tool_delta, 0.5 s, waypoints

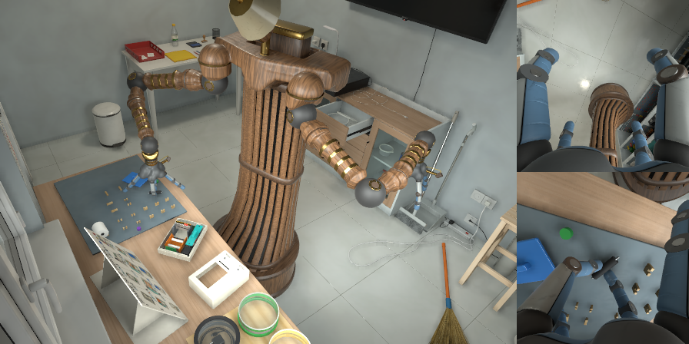R -461 1251 1398, -3 100 -2, 18 -1 -98, 12, tips 0 -15 179, 144 0 159, 0 16 179, -142 0 161. L 750 1069 1276, 0 100 0, 23 0 -97, 195, tips 0 110 179, 110 0 179, 0 -110 179, -110 0 179. Base. Camera 1279, 4 62 79, 100 -6 0

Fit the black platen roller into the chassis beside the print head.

R500498495501500500488t500505498i492500507m500493496r507500505 L500500499500500500500 B500500500
